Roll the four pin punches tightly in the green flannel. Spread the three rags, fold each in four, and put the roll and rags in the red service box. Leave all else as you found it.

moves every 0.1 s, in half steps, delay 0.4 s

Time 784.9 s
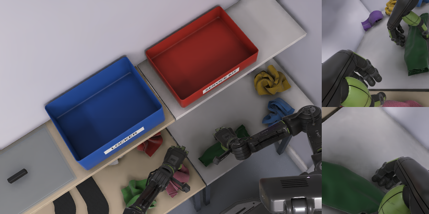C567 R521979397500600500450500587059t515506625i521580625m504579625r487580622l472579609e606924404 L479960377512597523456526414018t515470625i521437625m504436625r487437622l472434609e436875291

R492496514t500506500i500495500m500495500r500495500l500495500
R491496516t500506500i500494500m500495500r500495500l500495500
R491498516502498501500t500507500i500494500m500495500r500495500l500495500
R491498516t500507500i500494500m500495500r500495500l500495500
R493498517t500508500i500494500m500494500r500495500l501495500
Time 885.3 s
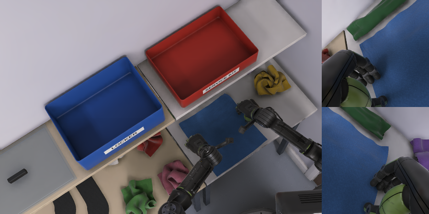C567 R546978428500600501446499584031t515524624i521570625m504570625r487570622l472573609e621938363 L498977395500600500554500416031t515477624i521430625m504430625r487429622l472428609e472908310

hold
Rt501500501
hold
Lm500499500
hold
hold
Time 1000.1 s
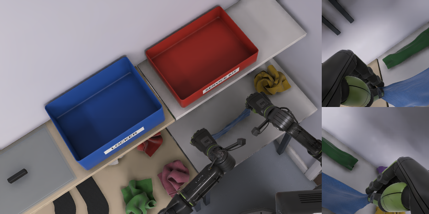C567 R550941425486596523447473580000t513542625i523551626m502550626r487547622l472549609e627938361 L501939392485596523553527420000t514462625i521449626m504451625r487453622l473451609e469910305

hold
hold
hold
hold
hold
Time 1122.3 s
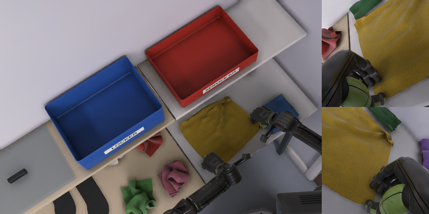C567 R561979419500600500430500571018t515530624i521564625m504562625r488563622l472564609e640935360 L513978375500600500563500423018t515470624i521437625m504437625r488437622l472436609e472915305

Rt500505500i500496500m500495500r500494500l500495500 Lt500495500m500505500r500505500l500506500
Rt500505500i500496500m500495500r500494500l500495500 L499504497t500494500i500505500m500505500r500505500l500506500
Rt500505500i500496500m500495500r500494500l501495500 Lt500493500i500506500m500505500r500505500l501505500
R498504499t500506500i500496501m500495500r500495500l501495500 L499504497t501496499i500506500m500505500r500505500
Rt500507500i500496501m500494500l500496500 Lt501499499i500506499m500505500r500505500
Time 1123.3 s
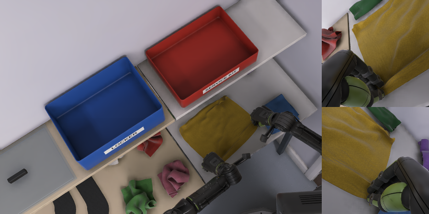C567 R561979419500600500430500571000t515541625i521554626m504550626r487548622l473550609e640935360 L513978375500600500563500423000t514464625i521448626m504451626r488450622l473451610e472914305

R501502498t502520492
R501502498t502519493
hold
R500504496 L499502497
hold
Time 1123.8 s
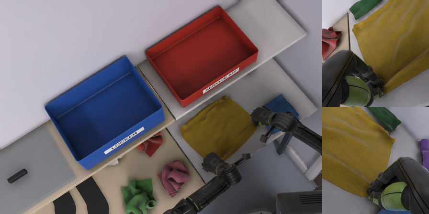C567 R561979419500600500430500571000t515545624i522552626m504547625r487547622l472549609e641935359 L513978375500600500563500423000t515461625i522448626m504449625r488453622l473451610e472915305

hold
hold
hold
hold
L499504497
hold
hold
L499502497
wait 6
R500490496 L499490497
R500474496500502500500 L497474498502502501500
R499452497503504502500 L496454500503502502500t502485494
R499438493505506503500m500495497 L497440498505504503500
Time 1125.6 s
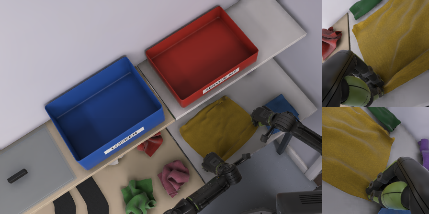C567 R561979419499600500430500572000t515546625i523551626m505547626r487547622l472549609e641935359 L513978375500600500563500423000t515460625i522448626m504449625r488453622l473451610e472915305

R501432494507506504500 L496434500507504504500e484472507
R501434494508506507500 L495434502508502507500e485470510
R498436495511506509500 L494436503511504509500r500496500l500496500
R498436495515506511500t500497500i498499499m500504500r500504500l500504500 L493436505515504511500
R499436493517506514500 L492436507518504512500t502490496i498508497m500503499
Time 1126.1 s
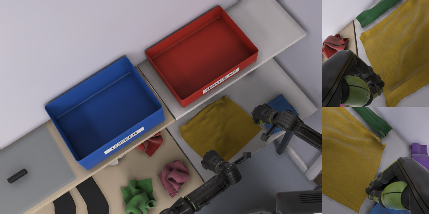C567 R561968418498600502433497574000t515546624i523552626m504547626r487547622l472549609e642935360 L512967375498600503561503421000t515455623i522449626m504451625r488453622l473451610e470912305

R499438493519506515500t500497500 L492438507520504513500t501499499i499503499m499500500
R499438493519506515500t500501499i499497499m500501500l500501500 L493438505521504516500t500500499i500502499e491476509
R498440495519506515500t500503499i499496499 L491440504521502516500e491474509
R499442493522506514500 L491442504520502513500e492476507
R499444493522506514500t500503499 L492444502520504513500
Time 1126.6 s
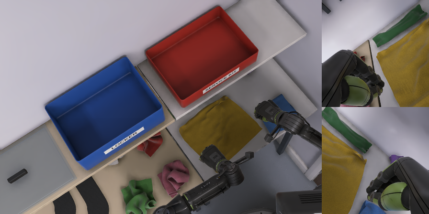C567 R561951418488598516438480576000t515544624i522553626m504549625r488550622l472552609e644934359 L510950378489598516558520421000t514456623i521448626m504451625r488449622l473447610e466905306

R500448491520504513500i500497499 L494448499522504514500m501500500
R500448491520504513500 L495448497522502514500
R500452488522506514500 L495450497522502514500
R500452488522506514500 L497452498522502514500e494478506
R500454491520504513500 L497454498522502514500e496478507
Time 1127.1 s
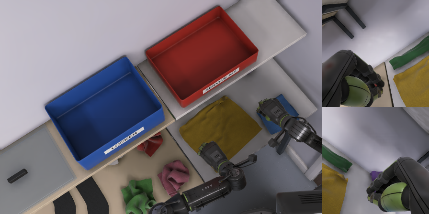C567 R560935418476590535447457573000t514543624i521552626m504550625r487551622l472553609e646936354 L507934380477591535551542425000t514458623i522448626m503451625r488449622l473447610e463899308

R500454491522502514500t500502499 L497454496522502514500
R500456491522502514500 L498456495520500513500
R500458491520502513500 L498456495520500513500
R500466491516500512500t500503499m500499500 L500464496517500510500
R499474493514500508500 L500476496512500507500
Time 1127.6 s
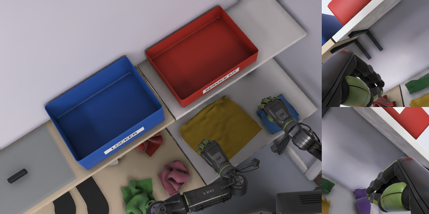C567 R560921416466578553457437565000t514543624i522552626m504550625r487551622l472553609e645939347 L506920380466577554542564435000t514458623i522448626m504450625r488449622l473447610e462894309

R500486496 L500488496507500504500
hold
L499498497
hold
hold
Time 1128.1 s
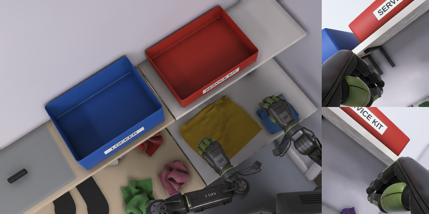C567 R560912415459565564465424555000t514543624i522552626m504550625r487551622l472553609e644941341 L505911380459565564535576445000t514458623i522448626m504450625r488449622l473447610e462892309

hold
Li499503499
Rt500502499
hold
Lt501497500
Rt500503499
hold
hold
Li500503499
hold
Lt500498499
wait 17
Li500502499
hold
hold
hold
R500510500495500497500t500501499i500500499m500502500r500502500l500502500 L501512498495500497500t500500499i500501500m500499500r499498500l499498500
R501526503486498492500t500492501i501508501m500509501r500509500l499508501 L502528497486498492500t500508501i500493501m499491501r499491500l500494500e503506502
R501542503480496487500t500483501i502518502m500516501r500513500l499514501 L504544497480496487500t500517501i501486501m499481502r500487500l499487500e504514500
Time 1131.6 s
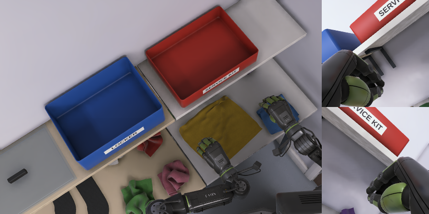C567 R560912415459565564465424554000t514543624i522552626m504549625r487551622l472553609e644941340 L505911380459564565535576446000t515457623i522448626m504450625r488449622l473447610e462892309

R502556505473496483500t500481500i500517500m500518500r500516500l500515500 L505554498473496483500t500518501i500482501m500486500r500484500l500484500e506520497
R501562507471496482500i499512499r500512500 L506560497470496481500t500513500i499487499m500488499r500488500e506520497
R499564506472496480500l501507499 L506564494471496479500r500493500l501492499e507524495
R500566504471494479500t500498500i499502500 L506568494472496480500t500502500i499499499e508528493
R500568504472494480500i499500500 L506570494472494480500l500498500e510526494
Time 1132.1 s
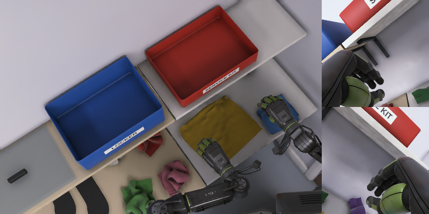C567 R560920416463575555458434562014t514533625i523563627m504560626r487561622l471563610e645940344 L506919380463575556541567438014t515468624i523439627m504438626r487439622l472438610e462894309

R501574507472494480500t501500501i499499500 L508574493472494480500e512528495
R501576507472494480500 L510576494473494478500e514528496
R499578506472492480500 L511580492473492478500
R499576506475492479500 L509578491474492481500
R500562504479494484500 L507564492479494484500
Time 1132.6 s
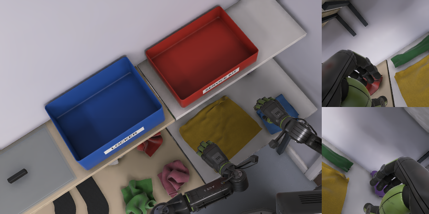C567 R560938417476591533446459573032t514523624i522571626m504570625r487570622l472572609e647936352 L508937378476591533554541426032t515477624i521430626m504430625r487430622l473428609e465901308

R499542502485496489500 L506544494486496488500
R498520499492498493500 L503522495492498493500
R499504497
hold
hold
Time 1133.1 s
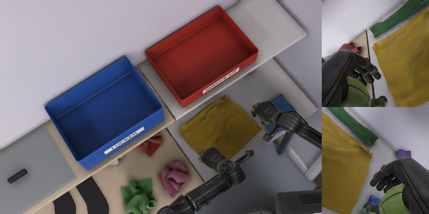C567 R561959418493599509436488576032t515523625i521570626m504570625r487570622l473573609e644934360 L511958376492599509564511424032t515477624i521430626m504430625r487430622l472427609e469909307

hold
hold
L497498498
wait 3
R501512498498498499500 L502512497e501498503
R501526498 L505524496499498497500
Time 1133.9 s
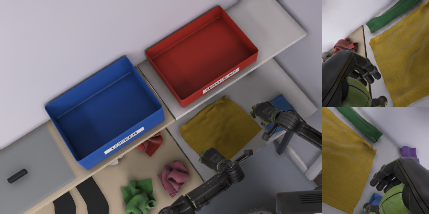C567 R561962418495600505435493576032t515523625i521570626m504570625r487570622l473573609e643934361 L512961376495600505565507424032t515477624i521430626m504430625r487430622l472427609e470910306

R500534500497498496500 L504532497497498496500
R500534500496498495500 L502536497496498495500
R499532497 L502534497
R499528497498500499500 L500530496497500498500
R501526498497500498500 L500526496497500498500
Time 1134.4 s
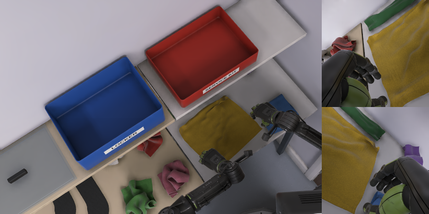C567 R561966418496600504434494575032t515523625i521570626m504570625r487570622l473573609e643934360 L512965375496600504566506425032t515477624i521430626m504430625r487430622l472427609e470911306

R501522498 L501522498497500496500
R498516499499500497500 L500516500
R499512497 L499510497
L499506497
hold
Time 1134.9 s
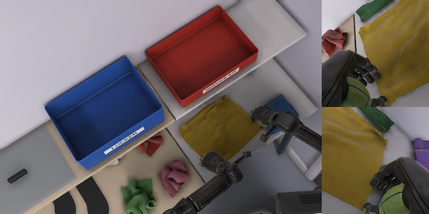C567 R561975418499600501434499575032t515523625i521570626m504570625r487570622l473573609e642935359 L513974375499600501566501425032t515477624i521430626m504430625r487430622l472427609e472915305

hold
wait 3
R498500499 L499500497
R498502499 L499502497
R499502497 L499504497
R499502497 L499504497
